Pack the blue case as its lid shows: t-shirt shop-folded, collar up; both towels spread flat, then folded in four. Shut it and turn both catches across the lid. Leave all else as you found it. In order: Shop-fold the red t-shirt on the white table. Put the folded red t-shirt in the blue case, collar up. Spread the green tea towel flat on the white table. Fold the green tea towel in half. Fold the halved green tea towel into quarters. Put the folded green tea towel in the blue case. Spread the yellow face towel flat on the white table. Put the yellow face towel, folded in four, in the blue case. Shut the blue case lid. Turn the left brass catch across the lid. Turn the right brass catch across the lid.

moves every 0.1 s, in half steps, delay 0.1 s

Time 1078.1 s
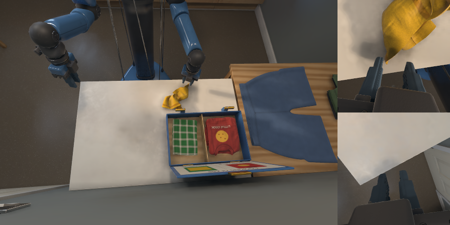C572 R411671337501598479480480404020e420651420 L543722371499600500406499533035e519647445

L505500503499522498500
L507498502499520498500
L505498503500518500500
L505500503500516500500
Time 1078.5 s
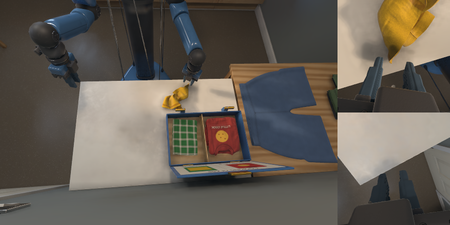C572 R411671337501598479480480404020e420651420 L544722371500600500412500548035e518647445

L503500501500514500500
L503500501500510500500
L503500501500506500500
hold
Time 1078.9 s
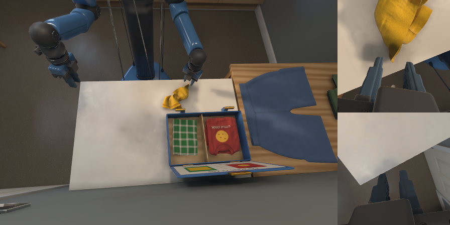C572 R411671337501598479480480404020e420651420 L545722372500600500417500556035e518647445

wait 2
L497498499 B500501500
L494498500 B500503500
L489500499 B500505500
L487500500 B500507500
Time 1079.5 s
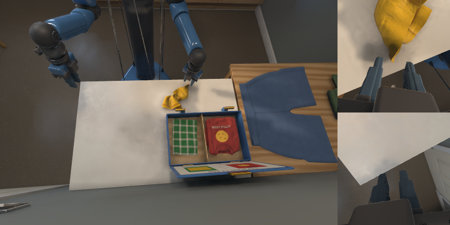C572 R411671337501598479480480404020e421651420 L545722372500600500418500557035e518647445

L485500500 B500508500
L483500499 B500510500
L479500498 B500511500
L476500497 B500513500
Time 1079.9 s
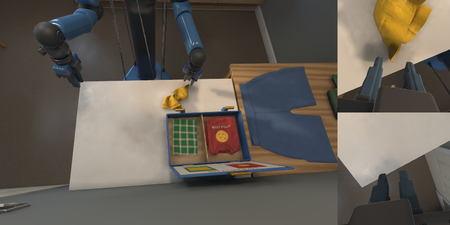C572 R415671337501598479480480404020e424651420 L545722372500600500418500557035e523646447

L474500498 B500514500
L472500498 B500515500
L470500499 B500515500
L470500499 B500516499
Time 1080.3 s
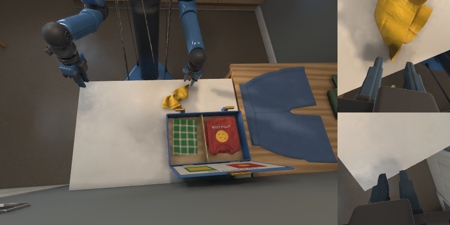C572 R421671338501598479480480404020e430651420 L545722372500600500418500557035e533646449

L470500499 B500516499
L468498499 B500516500
L468498499 B500515500
L470500499 B500515500
